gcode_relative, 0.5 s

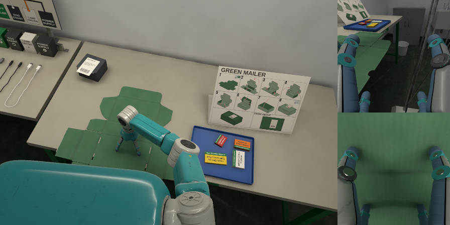R 461 -40 863, 0 0 -100, -78 -62 0, 126, tips 0 -73 123, 74 0 123, 0 73 123, -73 0 123. L 186 53 904, 15 -97 -17, -68 -22 70, 126, tips 0 73 123, 73 0 123, 0 -72 124, -73 0 123. Base. Camera -133 -191 1983, 57 -1 -82, 7 -100 6

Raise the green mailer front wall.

T1 M100 (index) -1.2 0.0 0.2
T1 M100 (ring) 1.4 0.0 0.4
T2 G91 G1 X31.1 Y-8.5 Z19.1 A-0.2 B0.1 C-0.1 S126.1
T2 M100 (middle) 0.0 -0.9 -1.0
